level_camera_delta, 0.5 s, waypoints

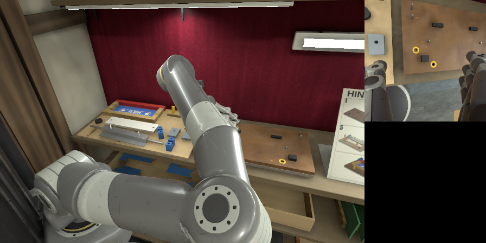R 82 454 649, 39 86 31, 88 -26 -40, 152, tips 0 -92 176, 30 90 178, 0 90 178, -30 90 178. Camera 582, -3 54 84, 100 5 0

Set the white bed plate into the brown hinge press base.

R386475554502437502500i500500500m500500500r500500500
